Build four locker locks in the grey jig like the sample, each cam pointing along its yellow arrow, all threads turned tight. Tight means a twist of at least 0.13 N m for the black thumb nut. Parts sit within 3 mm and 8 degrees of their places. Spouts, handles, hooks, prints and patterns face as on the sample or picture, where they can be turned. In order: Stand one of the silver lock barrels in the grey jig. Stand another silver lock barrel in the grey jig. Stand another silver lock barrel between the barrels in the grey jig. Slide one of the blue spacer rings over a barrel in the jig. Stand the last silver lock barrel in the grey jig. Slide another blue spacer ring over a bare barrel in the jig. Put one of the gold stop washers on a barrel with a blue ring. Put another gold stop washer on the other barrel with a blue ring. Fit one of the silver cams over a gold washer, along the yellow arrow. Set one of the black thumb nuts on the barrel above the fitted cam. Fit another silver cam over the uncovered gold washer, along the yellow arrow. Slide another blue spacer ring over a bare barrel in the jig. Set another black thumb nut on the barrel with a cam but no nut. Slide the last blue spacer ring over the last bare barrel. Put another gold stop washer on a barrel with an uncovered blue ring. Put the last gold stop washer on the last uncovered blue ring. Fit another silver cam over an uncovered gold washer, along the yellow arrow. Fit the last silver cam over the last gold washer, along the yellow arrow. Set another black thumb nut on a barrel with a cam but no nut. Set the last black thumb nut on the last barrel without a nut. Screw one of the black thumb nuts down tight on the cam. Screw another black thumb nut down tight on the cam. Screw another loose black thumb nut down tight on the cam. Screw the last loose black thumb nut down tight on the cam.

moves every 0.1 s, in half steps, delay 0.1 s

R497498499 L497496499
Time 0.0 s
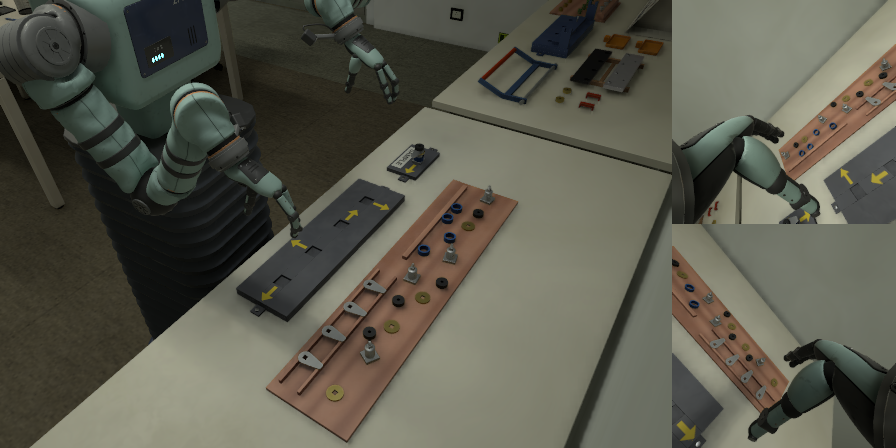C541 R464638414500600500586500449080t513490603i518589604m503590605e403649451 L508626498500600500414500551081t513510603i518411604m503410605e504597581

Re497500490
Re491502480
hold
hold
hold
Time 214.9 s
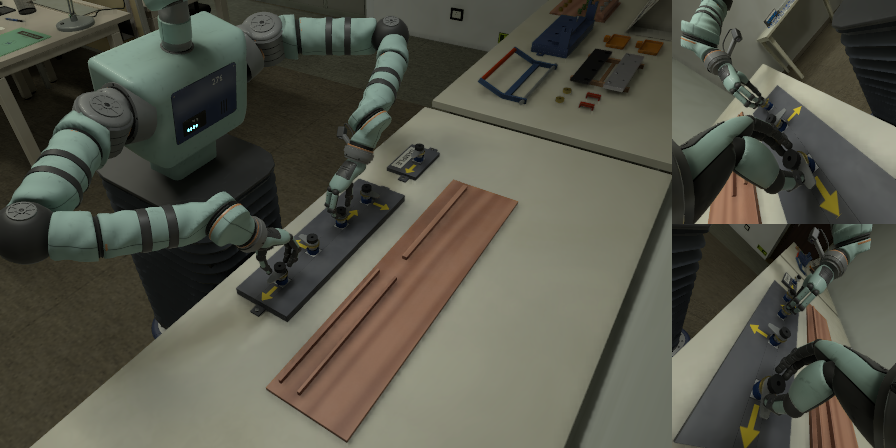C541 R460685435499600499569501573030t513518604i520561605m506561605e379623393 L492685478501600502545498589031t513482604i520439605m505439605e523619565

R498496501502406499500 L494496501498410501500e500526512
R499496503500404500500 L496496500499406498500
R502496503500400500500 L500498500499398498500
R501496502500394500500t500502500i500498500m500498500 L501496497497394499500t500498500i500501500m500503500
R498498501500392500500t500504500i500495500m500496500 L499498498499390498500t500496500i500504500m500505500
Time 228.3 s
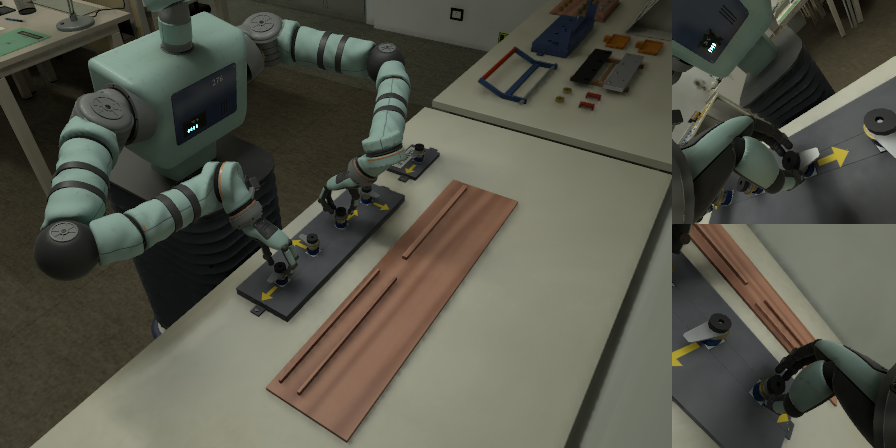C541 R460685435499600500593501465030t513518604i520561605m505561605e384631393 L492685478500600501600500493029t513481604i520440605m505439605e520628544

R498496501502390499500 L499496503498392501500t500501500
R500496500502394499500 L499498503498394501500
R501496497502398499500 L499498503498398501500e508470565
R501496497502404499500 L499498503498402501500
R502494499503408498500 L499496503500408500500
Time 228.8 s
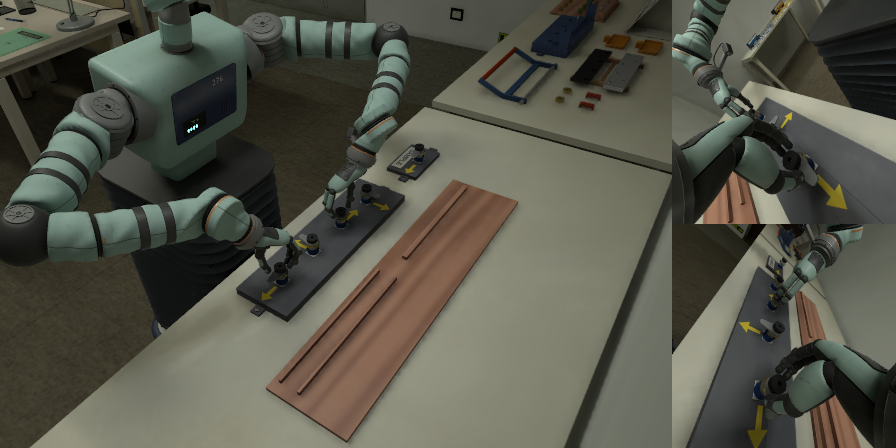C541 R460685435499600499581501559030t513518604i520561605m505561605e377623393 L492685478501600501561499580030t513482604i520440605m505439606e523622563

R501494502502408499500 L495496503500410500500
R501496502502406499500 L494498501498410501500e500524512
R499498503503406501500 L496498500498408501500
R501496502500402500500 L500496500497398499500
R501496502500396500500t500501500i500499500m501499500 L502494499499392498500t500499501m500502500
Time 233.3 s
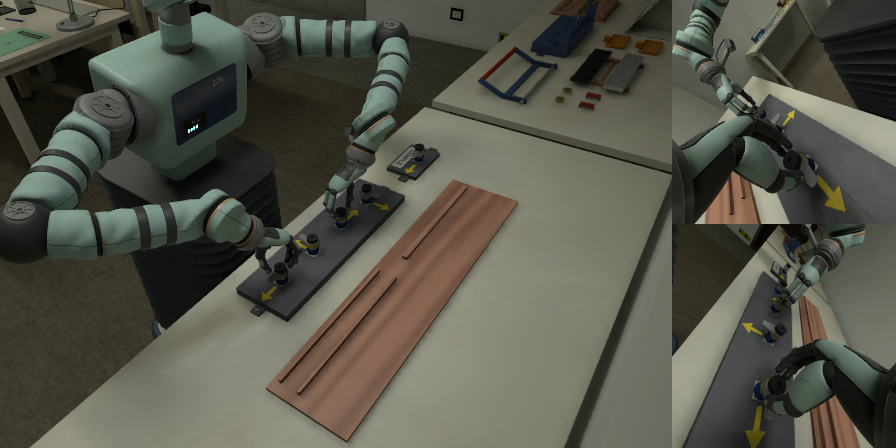C541 R460685435499600500578501562030t512518604i520561605m505561605e378622393 L492685478501600501557499582030t513482604i520440605m505439605e523620564

R501496502502408499500 L493498504500410500500e499492514
R499496503502406499500 L495498503500408500500e500530507
R499496503500404500500 L497496499498404501500
R501496502500400500500 L501496497497398499500
R501498502500394500500t500503500i500497500m500497500 L501496497499392498500t500496500i500502500m500503500
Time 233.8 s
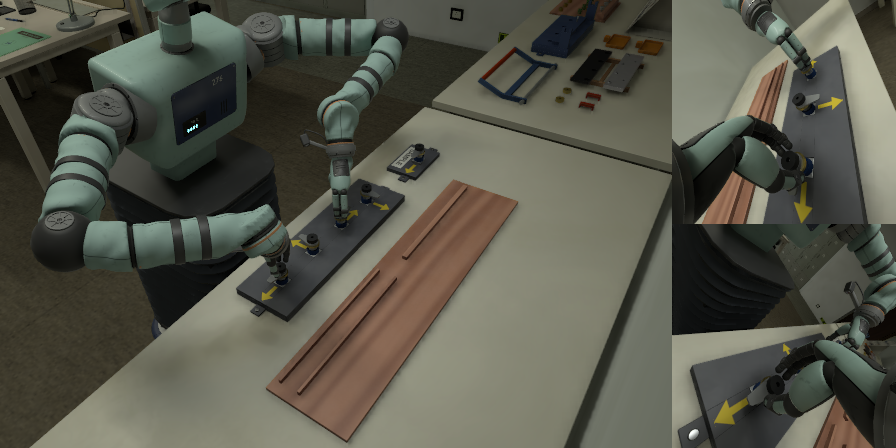C541 R461685435500600501498499600030t512518604i520561605m505561605e394629395 L491685478499600501470499595030t513482604i520440605m505439605e523625562

R498500501498392501500t500505500i500496500m500496500 L499498498499390498500t500495500i500504500m500505500
R498500501498396501500i500496500m500496500 L499500498501396497500t500495500
R501502502498416501500t500501500i499500500m501500500 L499502498501418497500i500504500m500503500
R499502503497448499500t501505499i499498500m500498500 L498502501501448497500t500496499i500501500m500502499
R498500504497496499500t500501500i500498500 L498500504501494497500t500492498i500503500m500504499
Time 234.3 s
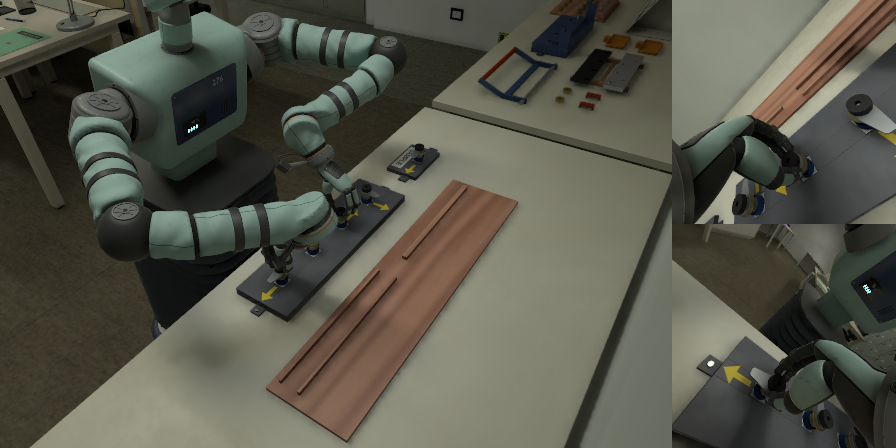C541 R461686435500600501425499567022t513523604i520557605m505558605e412629401 L491686478500600499410500543020t513477604i520444605m505444605e519625541

R497498502498540501500t500503500i500498500 L498498504502540499500t501487496i499504499m500506498
R497498502498576501500t501507498i500497499m500497499 L499498503502576499500m500506498e518520578
R497498502498600501500t502513496i499495498m500495498 L499498503500598500500i499505498m500507497
R497498502500608500500t502512497e418498474 L500498504500608500500t500491498i500505499m500507498
R497498502500608500500i499494499m500494498 L500498504500610500500t499491498
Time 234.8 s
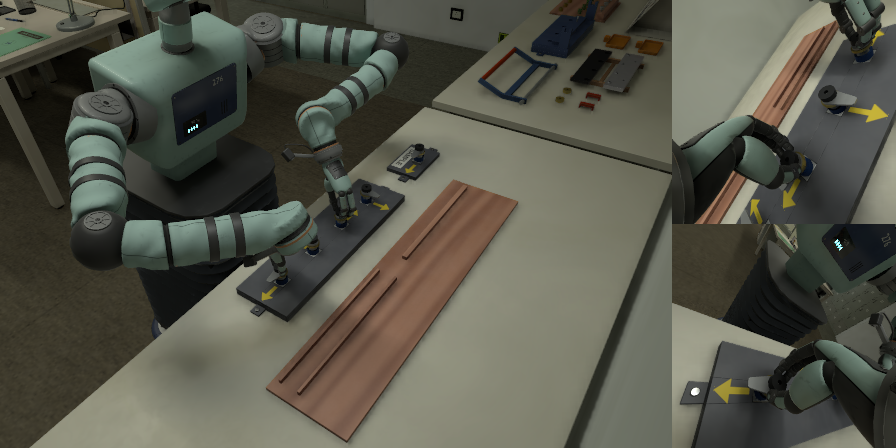C541 R460686435499600500488500599017t512525604i520556605m505556605e397630395 L491686478500600501460499592016t514474604i520445605m505445605e523627560

R498498501499602498500 L500498504498604501500i500504499
R498498501501598497500t502511497 L502498503498598501500t499492498i499503499m500505498
R497498502502594499500t502511497m500495499 L503498501498594501500t499495499i499501500m500504499
R497498502500592500500t502509498i500496499m500496499 L504498500498590501500t499497499m500503499e499504482
R498498504500592500500t501507498i500497499m500497499 L503498501500590500500t499498499i500501500
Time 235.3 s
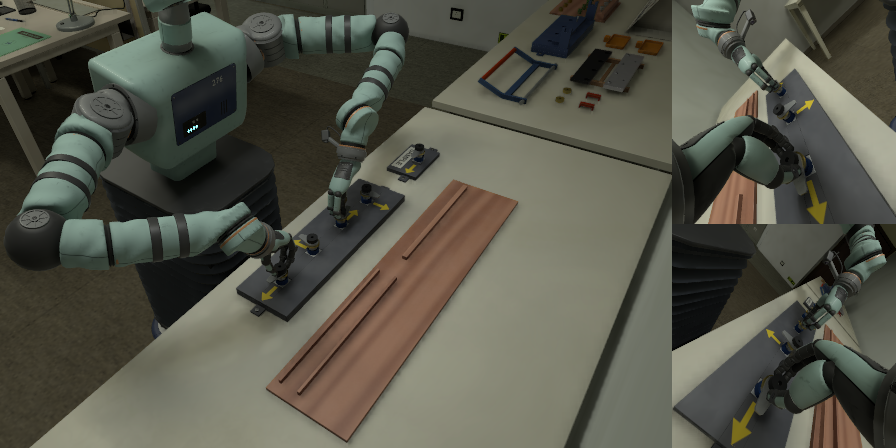C541 R460686435499600499572501569017t512525604i520555605m505555605e379624393 L491686478501600501549499587018t513475604i519445605m505444605e523621565

R499498505500592500500t501505499i500498499m500497499 L500498500499594503500t499498500i501500500
R499498505500594500500t501504499m500498499 L499498498499596503500t499499500m500502500
R499500505499602498500t502503499i500499500 L500498500500600500500t500496499i500501499m500503499
R500498504499608498500t502505499 L500498500500606500500t500496499
R500498504498610497500t502508498i499497499m500496499 L500498500500608500500t499497499i499501500m500503499
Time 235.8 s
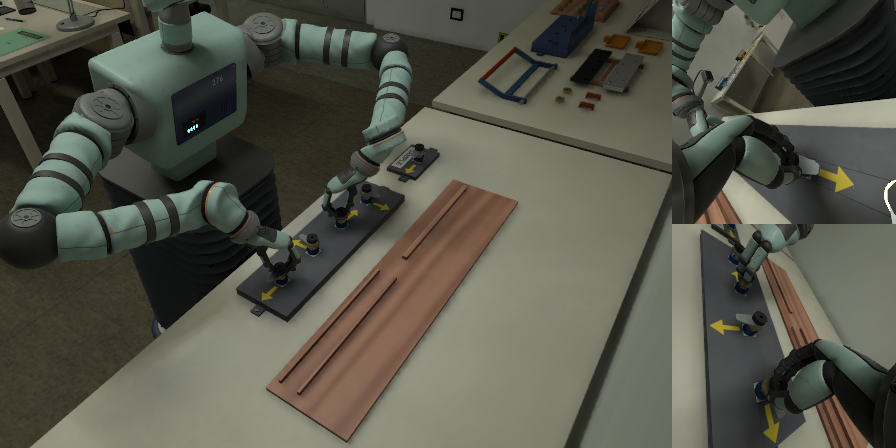C541 R460686435498600501599502483018t512524604i520555605m505556604e380627393 L492686478500600500599500511018t513475604i520445605m505444605e521629549

R500498504498604497500t501507498i499497499m500497499 L499498498502602499500t499498500m500502500
R502496503497584499500t500501500i500499500m500499500 L498498501501584497500t500499500i501500500m500501500
R502496503497558499500t500499500i500501500m500501500 L498496501501560497500t500501500i501499500m500499500
R500496504497530499500t500498500i500502500m500502500 L500498500501530497500i500498500m500498500
Rt500498500i500503500m500502500 Lt499502500i500497500m500497500
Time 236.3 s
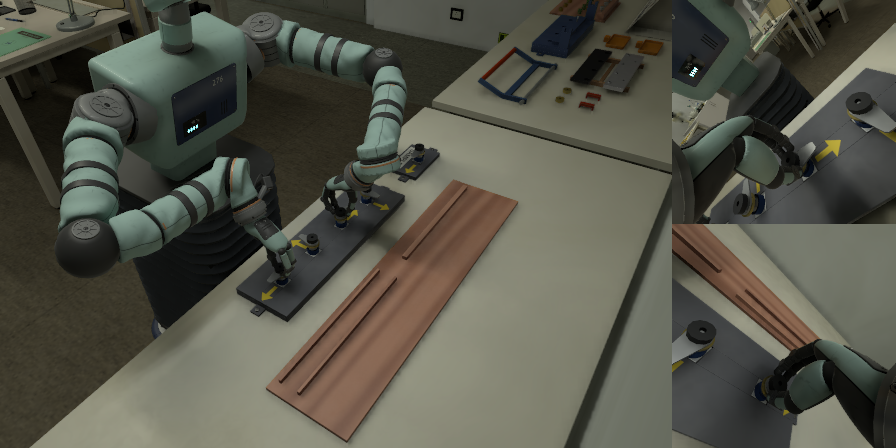C541 R461686435500600500567500426021t512523604i520556605m506557605e397633396 L492686478500600500585500447020t514477604i520444605m505443605e516629533

Rt500497500i500503500m500503500 Lt499503500i500497500m500497500
Rt500497500 L498496504500500500500t499503500i500497500m500497500
Rt500497500i500502500 Lt500504500
Rt501497500 Lt500503500
R498496501500494500500 L499498503500494500500i500499500m500499500
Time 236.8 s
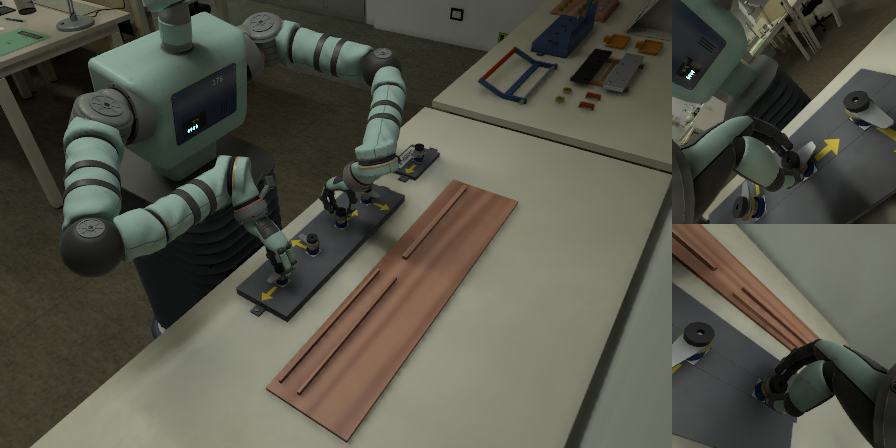C541 R461686435500600500567500425027t512520604i520560605m506560605e398633396 L491686478500600500585500447028t513481604i520440605m505440605e516629533

R498492501500474500500i500501500m500501500 L499494503500472500500
R498490501500448500500e447488489 L499492503499446498500t500501500
R497492502500420500500e422478485 L499492503499420498500
R497494502500400500500 L498492504500400500500i500499500e523498579
R498496501502392499500 L498496504500394500500e520494586
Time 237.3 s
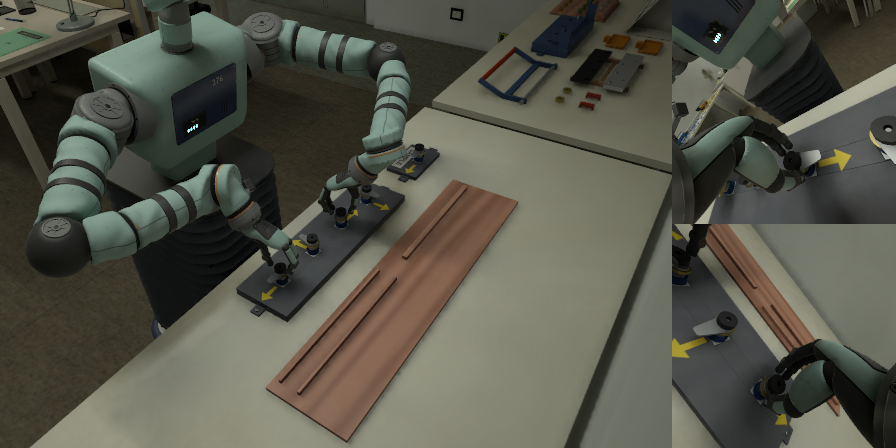C541 R460685435499600500597501474030t513518604i520561605m506561605e382628393 L491685478501600500600499503030t513482604i520440605m505439605e521629547

R497496499502390499500 L499498503498394501500
R499496498502396499500 L499498503498396501500
R501496497502402499500 L500498504498400501500
R503496498502406499500 L499498503498406501500
R503496501502408499500 L497498502498410501500
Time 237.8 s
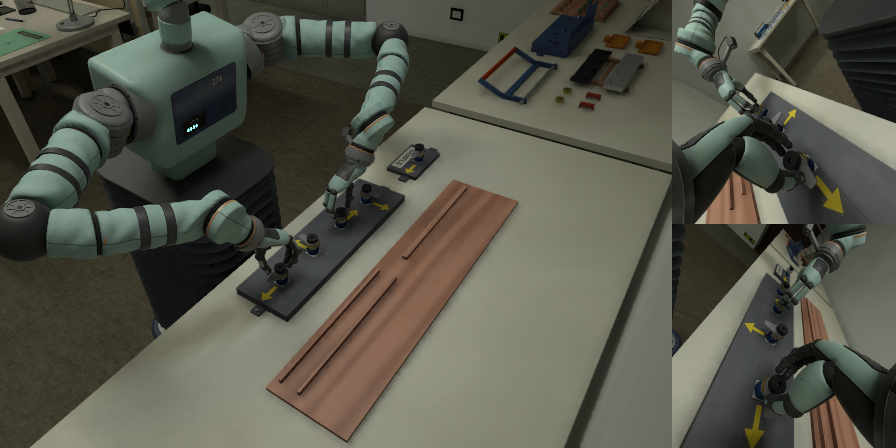C541 R460685435499600499576501565030t513518604i520561605m506561605e379622393 L492685478501600501554499584030t513482604i520439605m505439605e523622565

R501496502502408499500 L494496501500410500500
R498496501502406499500 L496496500500408500500e500532504
R499496503502404499500 L497498499498404501500
R502496503500398500500 L502496499497396499500
R501496502498394501500t500504500i500497500m500496500 L502496499499392498500t500495500i500504500m500505500
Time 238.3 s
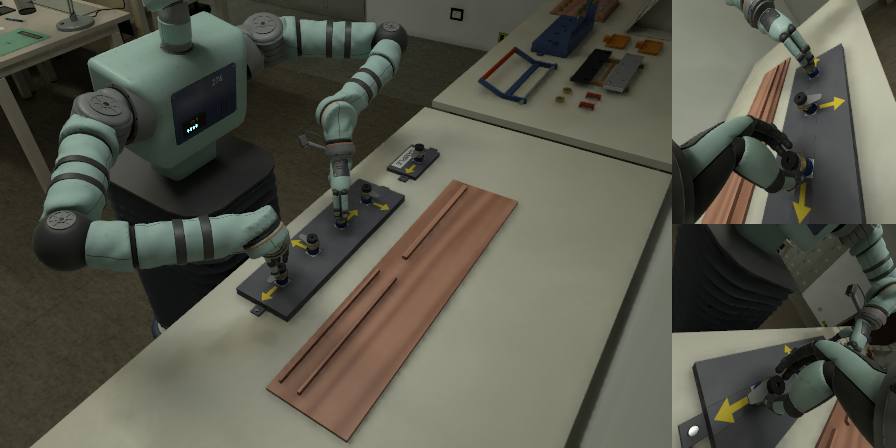C541 R461685435501600500494500600030t513518604i520561605m506561605e395628395 L491685478499600501467499594030t513482604i520439605m505439605e523627562

R498500501498392501500i500496500 L499498498499390498500
R498502501498400501500m500496500 L499500498501398497500t500495500i500504500m500505500e484494398
R501502502498422501500t500499500i500501500m500501500 L499502498501422497500t500499500i500499500m500501500
R499500503498456501500t500504500i500499500m500499500 L498502501501456497500t500495499i499502500m500503499
R497500502497504499500t500502500i500498500m500498500 L498498501501504497500t501490497i499504499m500505498
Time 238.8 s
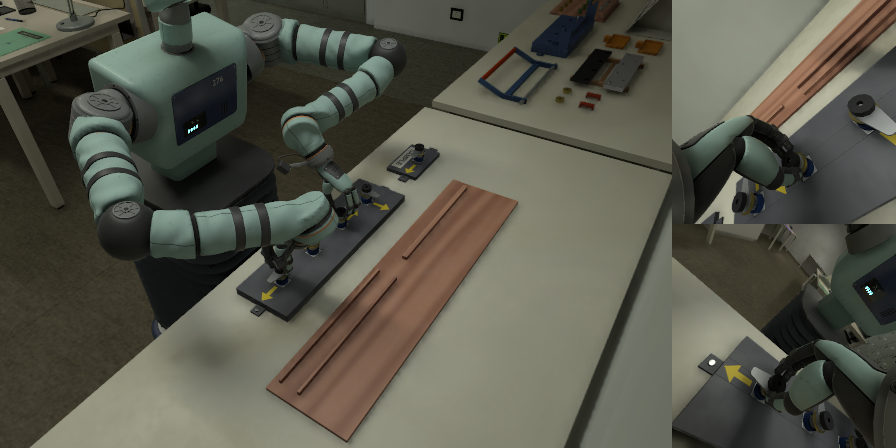C541 R461686435500600501425499567024t513522604i520558605m506558605e413629401 L491686478500600499410500543022t513477604i520442605m505444605e519626542

R497498502497548499500i500499500m500498500 L498498504502548499500t501487497i499507499m500507498
R497496502498584501500t501507498i499496499m500496499 L499498505502582499500t501489497
R497498502500602500500t501512497i499494499m499494498e427500473 L500498504500602500500m500507497
R497498502500608500500 L499498503500608500500t500491497
R497498502500608500500m500494498 L499498503500608500500t499493498i500503499m500505498
